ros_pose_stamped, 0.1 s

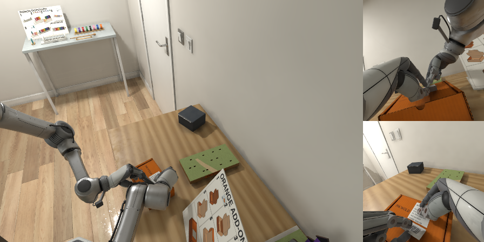R 634 -18 75, -21 64 -74, 95 31 1, 0, tips 17 41 135, 18 59 136, 7 47 80, -11 44 71. L 570 -21 86, 75 -22 -62, -66 -22 -72, 0, tips 16 -38 134, 18 -59 135, 7 -48 69, -11 -46 60. Base. Camera 497 -608 908, 30 69 -66, 90 -43 -4
right_pose: {position: {x: 0.6339, y: -0.0185, z: 0.0749}, orientation: {x: -0.546, y: -0.756, z: -0.214, w: 0.291}}
right_gripper: {position: 0.0000}
right_thumb: {thumb_x: 0.0169, thumb_y: 0.0406, thumb_z: 0.1345}
right_index: {index_x: 0.0176, index_y: 0.0592, index_z: 0.1359}
right_middle: {middle_x: 0.0068, middle_y: 0.0470, middle_z: 0.0799}
right_ring: {ring_x: -0.0107, ring_y: 0.0435, ring_z: 0.0714}
left_pose: {position: {x: 0.5700, y: -0.0207, z: 0.0859}, orientation: {x: -0.673, y: 0.598, z: -0.394, w: 0.185}}
left_gripper: {position: 0.0000}
left_thumb: {thumb_x: 0.0164, thumb_y: -0.0376, thumb_z: 0.1339}
left_index: {index_x: 0.0181, index_y: -0.0587, index_z: 0.1349}
left_middle: {middle_x: 0.0071, middle_y: -0.0481, middle_z: 0.0687}
left_ring: {ring_x: -0.0109, ring_y: -0.0463, ring_z: 0.0604}
base: {forward: 0.0000, left: 0.0000, turn_left: 0.000}

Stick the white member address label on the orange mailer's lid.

right_pose: {position: {x: 0.6334, y: -0.0185, z: 0.0686}, orientation: {x: -0.547, y: -0.756, z: -0.212, w: 0.290}}
right_thumb: {thumb_x: 0.0170, thumb_y: 0.0401, thumb_z: 0.1345}
right_index: {index_x: 0.0174, index_y: 0.0604, index_z: 0.1362}
right_middle: {middle_x: 0.0068, middle_y: 0.0470, middle_z: 0.0796}
right_ring: {ring_x: -0.0108, ring_y: 0.0438, ring_z: 0.0711}
left_pose: {position: {x: 0.5726, y: -0.0190, z: 0.0847}, orientation: {x: -0.699, y: 0.600, z: -0.369, w: 0.124}}
left_gripper: {position: 0.0108}
left_thumb: {thumb_x: 0.0154, thumb_y: -0.0286, thumb_z: 0.1339}
left_index: {index_x: 0.0171, index_y: -0.0667, index_z: 0.1348}
left_middle: {middle_x: 0.0071, middle_y: -0.0471, middle_z: 0.0757}
left_ring: {ring_x: -0.0109, ring_y: -0.0453, ring_z: 0.0674}
